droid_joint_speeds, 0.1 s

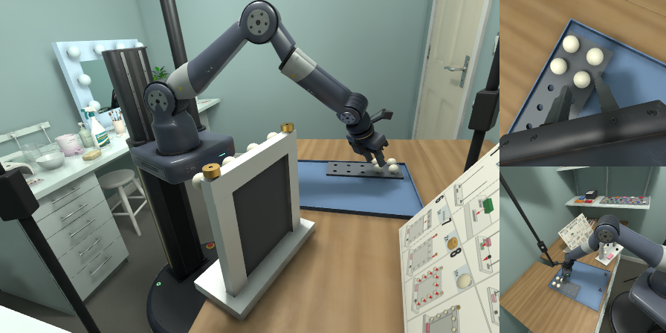R joints -31 68 63 38 30 -68, 579 396 65, 18 47 -87, 93 -36 0, 38. Torso joints 580. Base. Camera 843 -413 454, -66 62 -43, 72 68 -12

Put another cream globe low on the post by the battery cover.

[-0.05, 0.26, -0.26, -0.02, -0.02, 0.06, 0.65, 0.001, 0.000, 0.000, 0.00]
